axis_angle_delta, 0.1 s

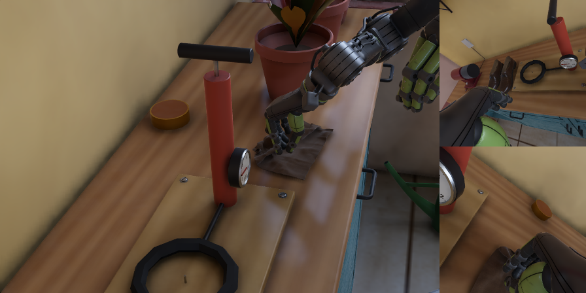R 488 -271 44, -1 1 -100, 66 -75 -2, 2, tips 13 38 123, 23 56 127, 3 55 125, -12 56 122, -28 57 109. L 412 52 320, 0 0 -100, -100 0 0, 96, tips 15 12 123, 21 -106 124, 4 -106 125, -13 -107 122, -28 -104 102. Camera 910 589 700, -26 -79 -56, -93 35 -6

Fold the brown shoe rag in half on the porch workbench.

right position: 1.0 -2.7 0.7; rotation: 0.33 0.09 0.94 1.6; gripper: 2.7; thumb: 0.0 -1.3 0.1; index: 0.0 1.4 0.0; middle: 0.1 1.1 0.0; ring: 0.0 1.0 0.0; little: 0.0 0.7 0.0
left position: 0.0 0.0 0.0; rotation: 0.85 0.52 0.02 0.1
